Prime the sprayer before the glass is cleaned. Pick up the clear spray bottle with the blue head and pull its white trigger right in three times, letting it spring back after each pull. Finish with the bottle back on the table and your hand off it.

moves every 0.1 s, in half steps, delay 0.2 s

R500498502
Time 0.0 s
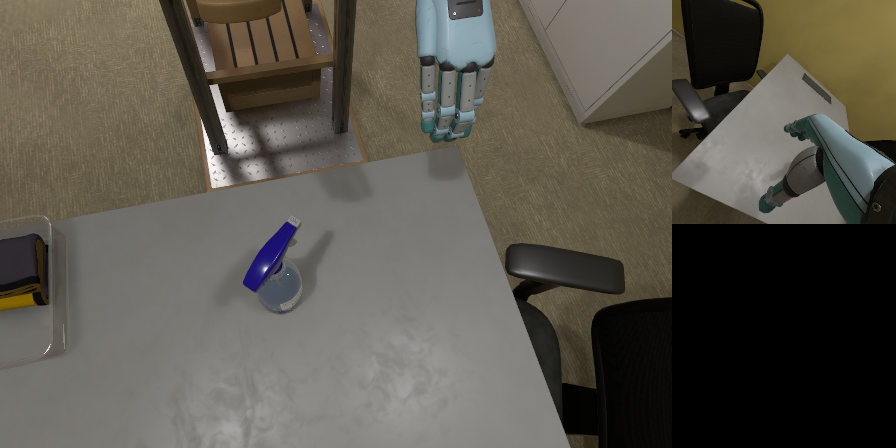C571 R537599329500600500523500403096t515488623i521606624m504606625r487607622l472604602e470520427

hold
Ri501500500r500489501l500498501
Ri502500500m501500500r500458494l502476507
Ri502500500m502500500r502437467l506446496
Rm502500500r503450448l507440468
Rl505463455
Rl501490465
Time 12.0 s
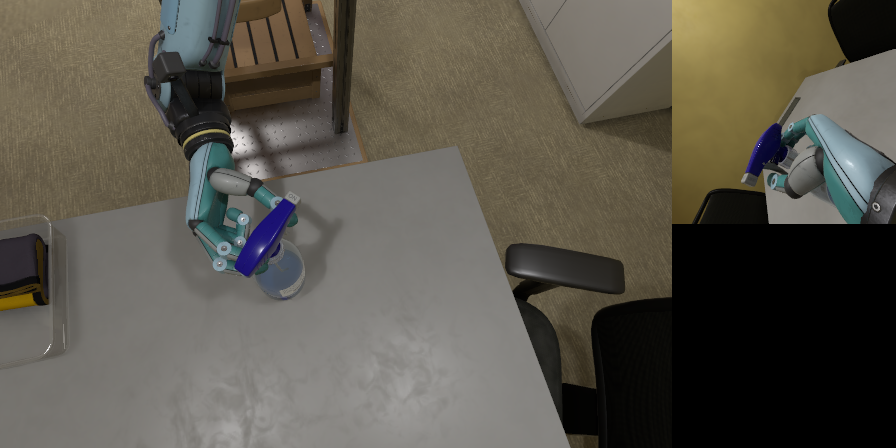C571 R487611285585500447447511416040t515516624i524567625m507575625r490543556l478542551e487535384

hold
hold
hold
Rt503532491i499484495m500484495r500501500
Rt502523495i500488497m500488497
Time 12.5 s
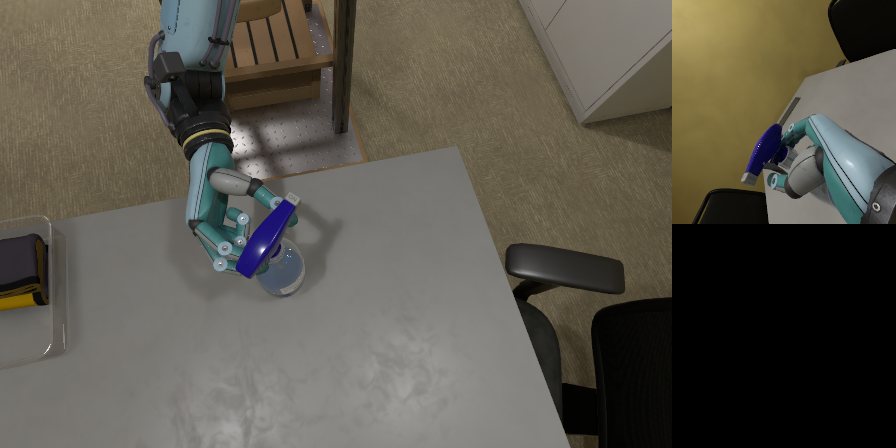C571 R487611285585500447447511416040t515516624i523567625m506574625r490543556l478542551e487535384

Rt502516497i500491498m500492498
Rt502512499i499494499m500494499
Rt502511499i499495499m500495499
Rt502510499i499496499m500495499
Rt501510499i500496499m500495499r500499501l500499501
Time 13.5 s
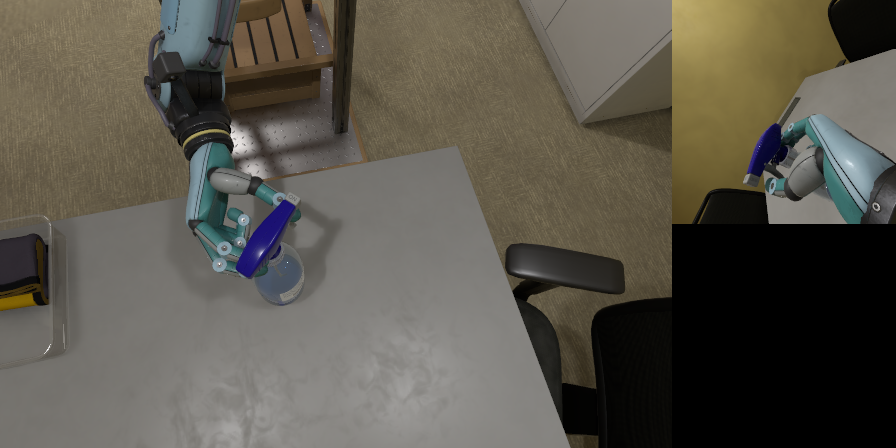C571 R487611285585500447447511416049t515509624i524569626m506577626r490542557l479541552e487535384

Rl500499502
Rt501512499i499496499m500495499r500500502l501500502
Rt502523497i499491498m500489497r500500501
Rt503536493i498485496m500483495r500500499l500501499
Rt504541489i498481494m500480493r500500497l500500498
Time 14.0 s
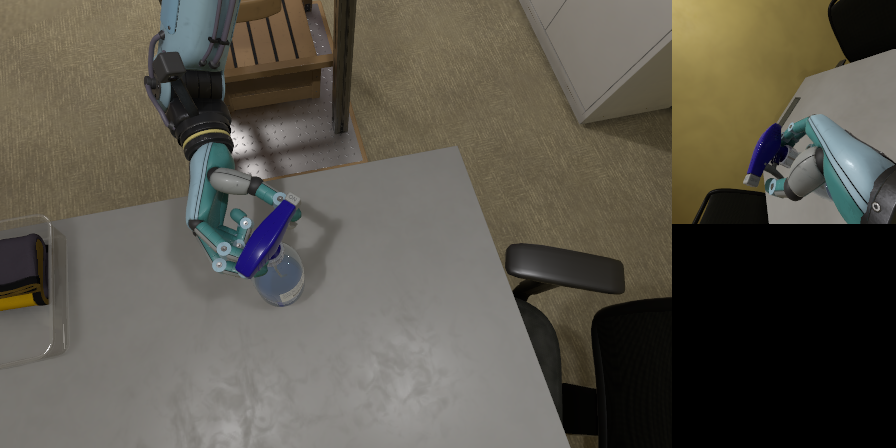C571 R487611285585500447447511416050t515509624i524569626m506578626r490541561l478540556e487535384

Rt504538490i498481494m500481494l500500498
Ri498481494m500481494r500501497l501501498
Rt503535490i497481494l501501498
Rr500501498l500501498
hold
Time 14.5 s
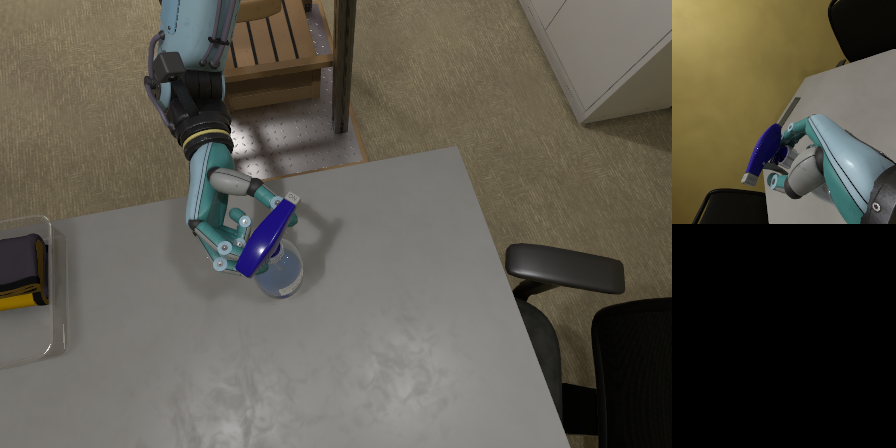C571 R487611285585500447447511416040t515516624i524566625m506574625r490541559l479540554e487535384

Rr499501498l500501499
hold
Rt504532491i498485495m499485495l500500499
Rt504524495i499489497m499489497
Rt503518497i499492498m499491498
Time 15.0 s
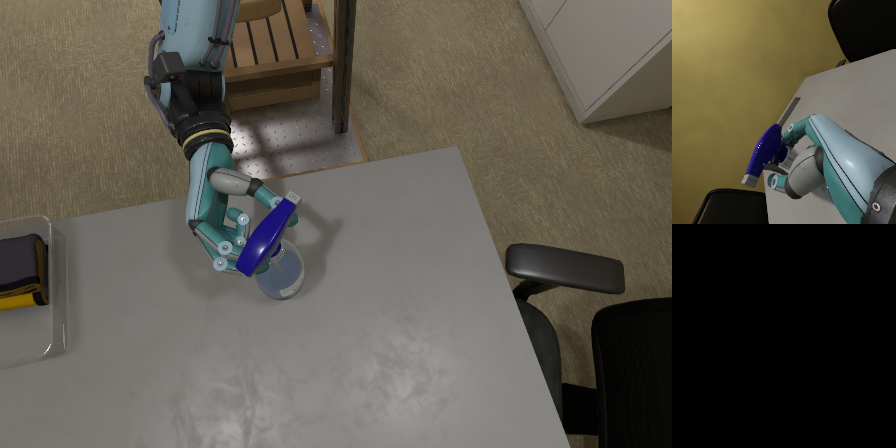C571 R487611285585500447447511416039t514516624i523566625m507574625r490543556l478542551e487535384

Rt503514499i500494499m500493499
Rt502511499i499494499m500494499
Rt501511499i500495499m500495499
Rt501511499i500496499m500495499r500500501l501500501
Rt501510499i500496499m500496499r500500502l501499502
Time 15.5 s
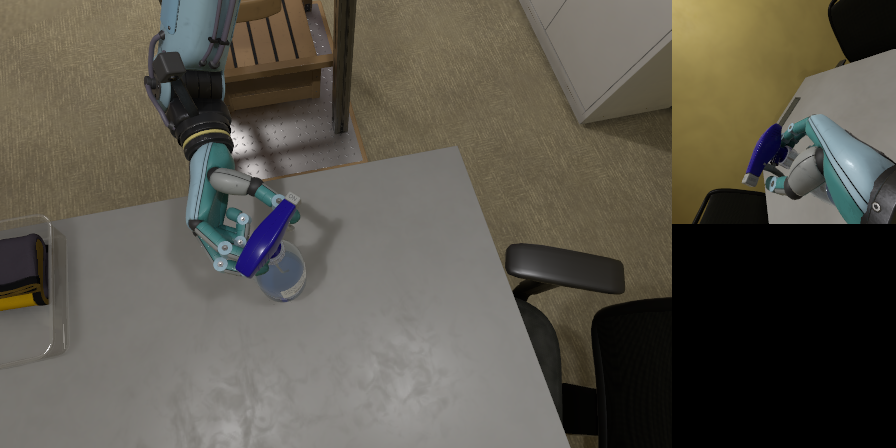C571 R487611285585500447447511416046t515511625i524568626m506576626r490543556l478542551e487535384

Rt501510499i500496499r500499503
Rt501509500r500499503l501499502
Ri499496499l500499502
Rt501509500r500499502l500499502
Rr500499502l500500502
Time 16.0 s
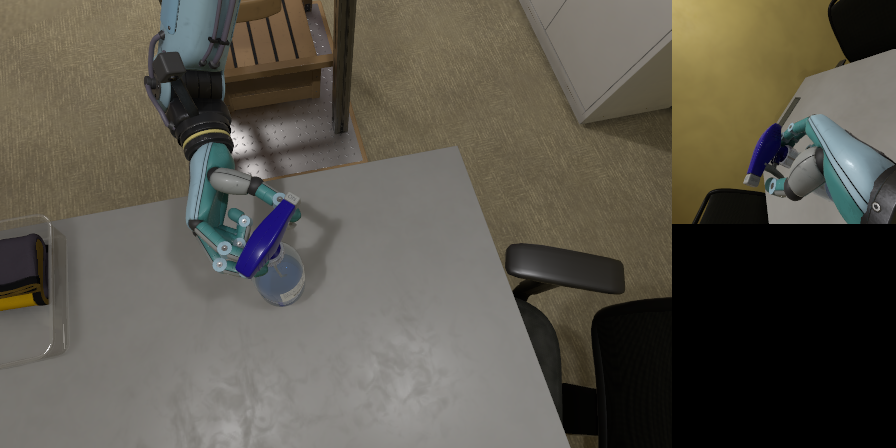C571 R487611285585500447447511416049t515509624i524569626m506577626r490542559l479541553e487535384

Ri500497500l501500502
Rt501515499i500495499m500494498r500500502
Rt502527496i499489497m500488497r500501500l501500500
Rt503539491i498483495m500482494r500501498l500501498
Rt504542489i498481494m500480493
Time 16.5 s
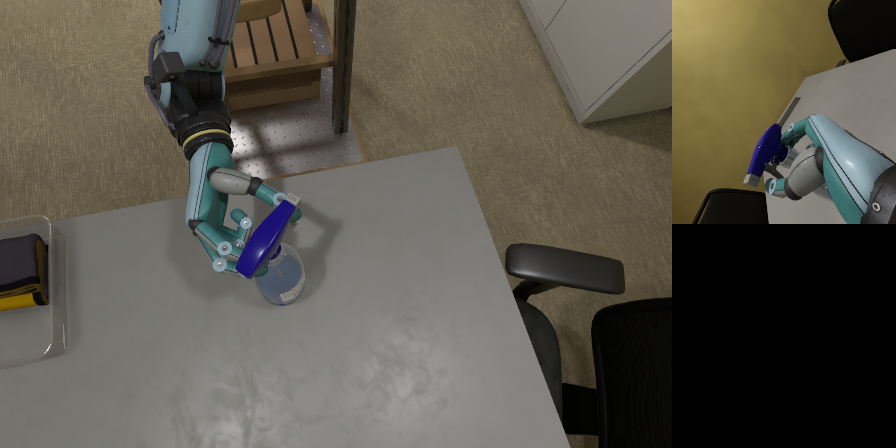C571 R487611285585500447447511416049t515509625i524569626m506577626r490541562l479540556e487535384

Rt505538489i498481493m500480493r500500497l500501498
Ri498481494r500501497l500501498
Rl500501498
hold
Rr500501498l500500498
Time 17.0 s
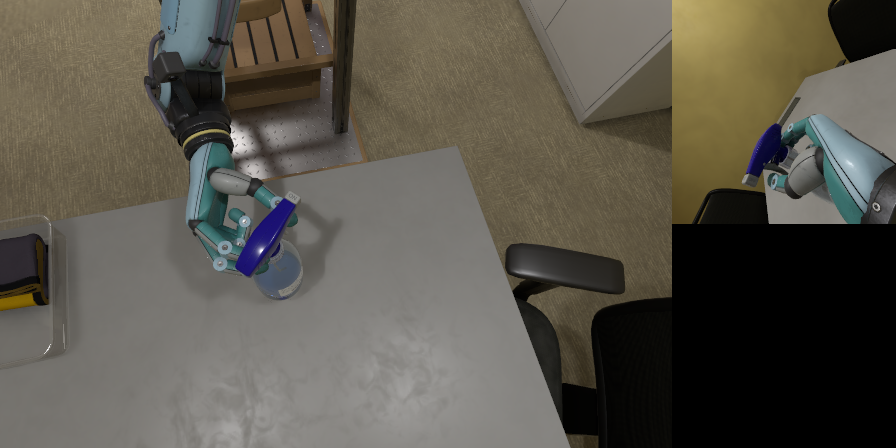C571 R487611285585500447447511416039t515516624i524566625m507574625r490542559l478541553e487535384

hold
Rt504535490i497482494m499482494
Rt504527494i497486496m499486496
Rt503520496i498490497m499489497
Rt503515498i499492498m499492498
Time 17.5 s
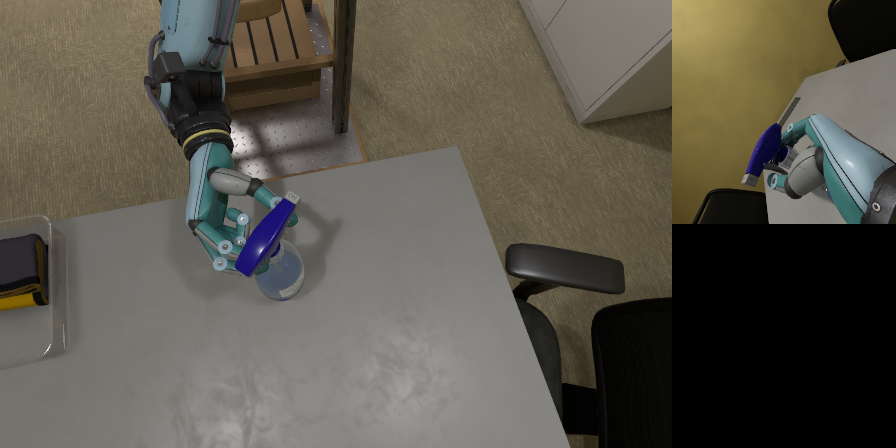C571 R487611285585500447447511416039t515516624i525566626m507574625r490543556l478542551e487535384

Rt502511499i499494499m500493499
R500502502t502511499i499495499m500495499
R500510502t502511499i499496499m500495499l501500501
R500526500t501510499i500496499m500495499r500499501
R498540500m500495499r500499502l501499502
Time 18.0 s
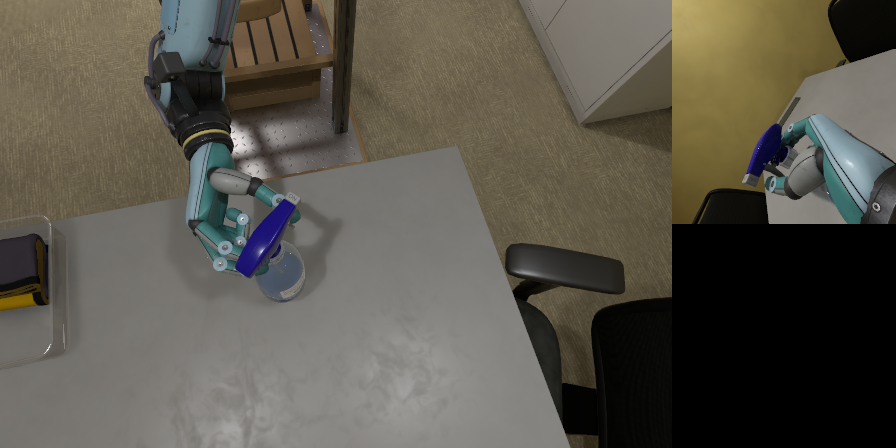C571 R487611285585500447447511416046t516511625i524568626m506576626r490543556l478542551e487535384

R498550498t501510499i500496499r500499503l501499503
R500552498t501509500m500495499r500499503e525542449
R500544498r500499503l500499502e522538457
R500534500l500499502
R500524500r500500502
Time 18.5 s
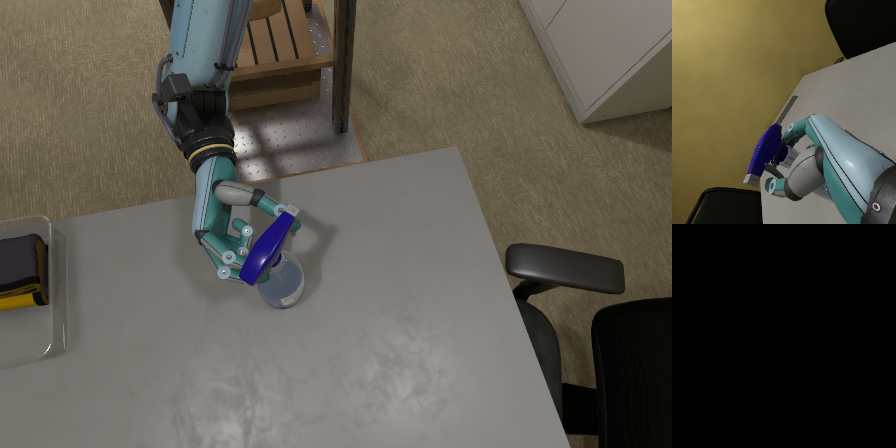C571 R487620284585500447447511416048t516509624i524568626m506577626r490542559l479541554e491541377

R500516502
R500510502r500500501l500500501
hold
hold
R500498502r500499501
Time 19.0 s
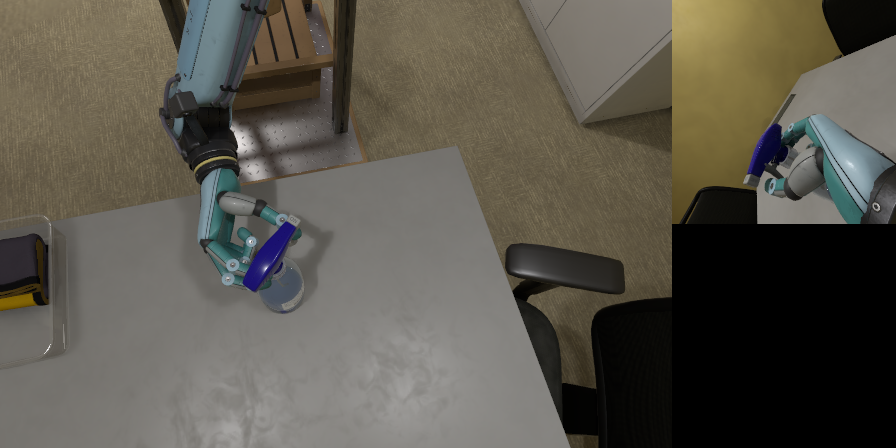C571 R487626284585500447447511416049t515509625i524568626m506577626r490541562l478539556e493546371

Rt500510499
Rl501500501
Rt500506500i500498500m500497500
R500500502t500501500i500499500m500499500l500500499
Rt500499500i500501500m500501500l499500499
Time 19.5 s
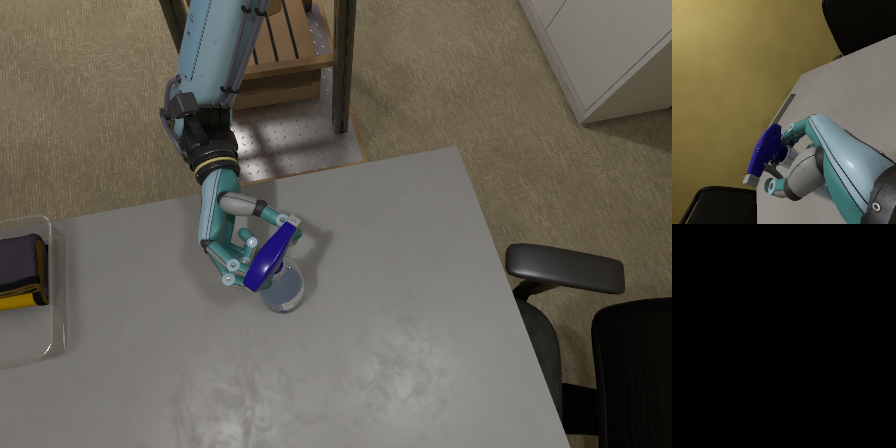C571 R487626284585500447447511416049t516508624i524568626m506577626r490540563l478539557e493546371

R500502502
Rt500499500i500501500m500501500
R500502502i500502500m500501500
hold
Rt500497500i499505499m500504499
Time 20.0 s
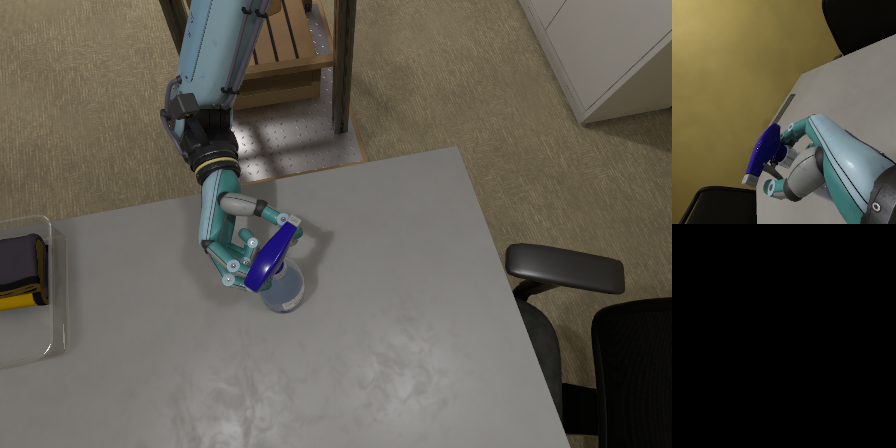C571 R487626284585500447447511416053t516506624i524569626m507578626r490540563l478539556e493546371

Rt499494500i499511499m500508499r500500501l501500502
Rt499491500i499518499m500510500r500500502
R500498502t499495500m500507500
Rt499499500i500508500r500500502l500500502
Rt500503500i500502500
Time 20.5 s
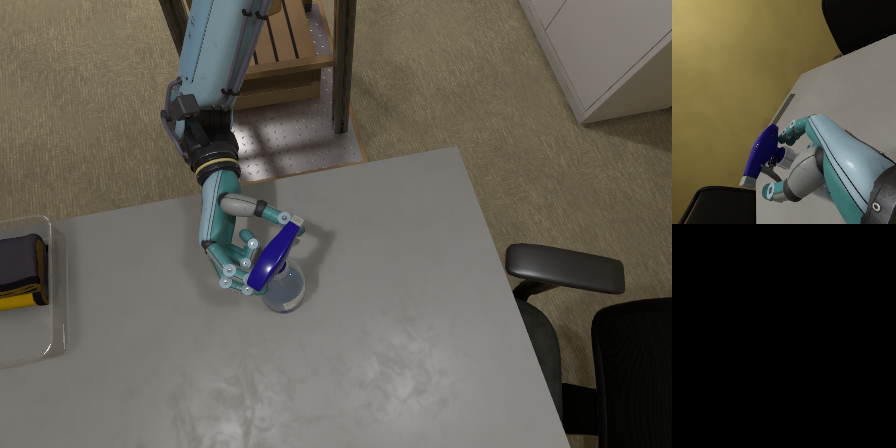C571 R487627284585500447447511416070t516500624i524582625m507586625r490540564l478539558e493547370

Rt500504500
hold
Rt500503500
Rt499500500i500502500m500502500
R494498506t500496500i500505500m500506500
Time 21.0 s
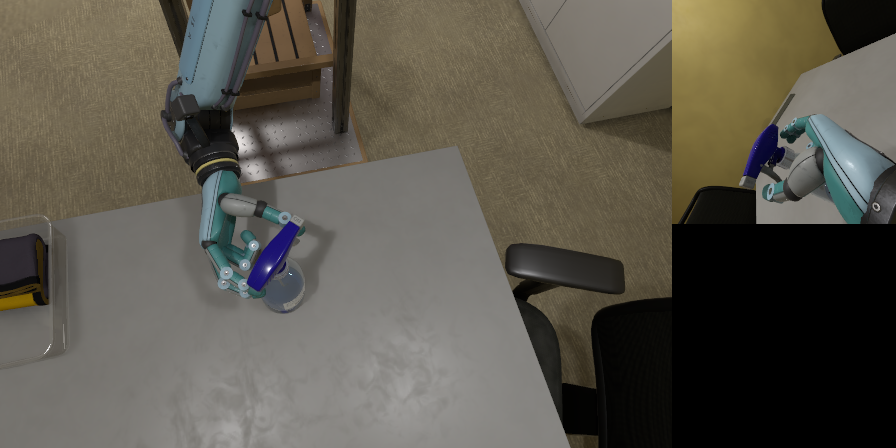C571 R487627284585500447447511416073t515501624i524590625m507589625r490540566l478539559e493547370

R485498511t500492500i500508500m500509500
R471498518t500490500i500509501m500510500
R458496528t500490499i500508500m500510500
R446496535i500506499m500508500e476498491
R435496545i500504499e471500488
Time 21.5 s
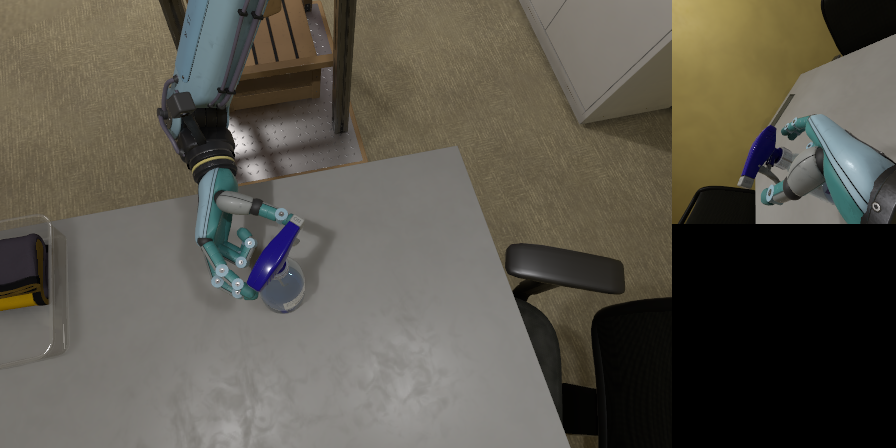C571 R485627285585500447447511416090t515494624i524599626m507599626r490540566l478539560e492546370

R425498548e465500484
R423498550e459502482
R427498546
R440498539
R454498530
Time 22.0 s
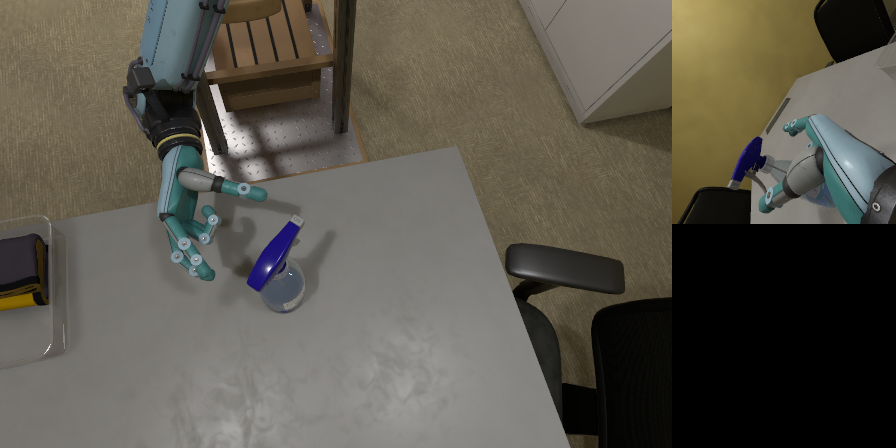C571 R471627293585500447447511416096t515488623i524606624m507606626r490540566l478539560e486546368

R467498522
R481498515
hold
hold
hold
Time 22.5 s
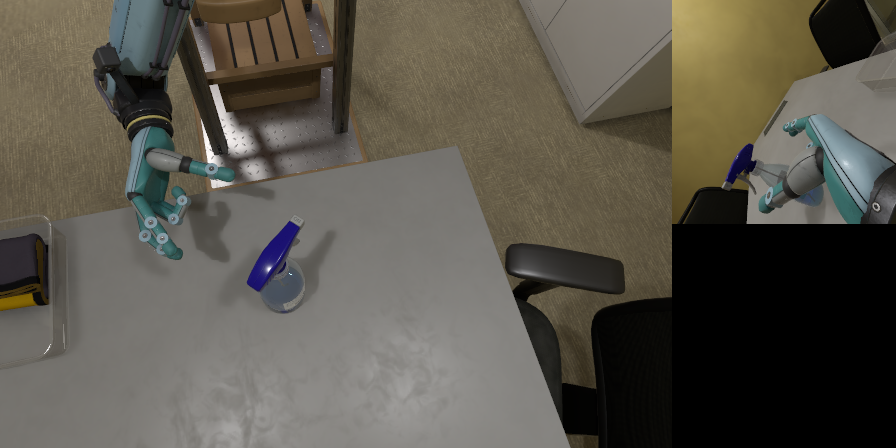C571 R462627299585500447447511416096t515488623i524606624m507606626r490540566l478539560e480546365

hold
hold
R500498502
hold
hold
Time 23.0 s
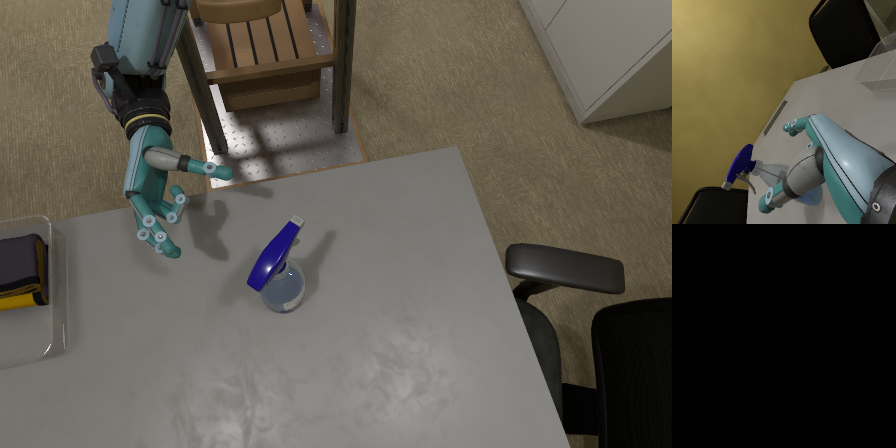C571 R461627299585500447447511416096t515488623i524606624m507606626r490540566l478539560e479546365

hold
hold
hold
